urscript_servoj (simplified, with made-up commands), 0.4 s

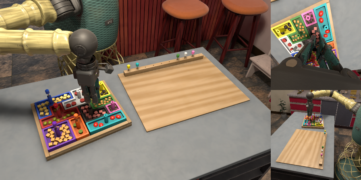R joints 130 75 59 116 -78 -93 3, 605 -448 143, 0 0 -100, 57 -82 0, 14. Torso joints 559. Base. Camera 1127 -778 748, -49 53 -69, 73 69 2
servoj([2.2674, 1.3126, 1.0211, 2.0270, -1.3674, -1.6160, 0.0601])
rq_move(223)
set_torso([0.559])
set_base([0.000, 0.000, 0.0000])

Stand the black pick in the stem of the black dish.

servoj([2.2595, 1.3190, 1.0129, 2.0350, -1.3810, -1.5946, 0.0612])
rq_move(241)
set_base([0.000, 0.000, 0.0004])
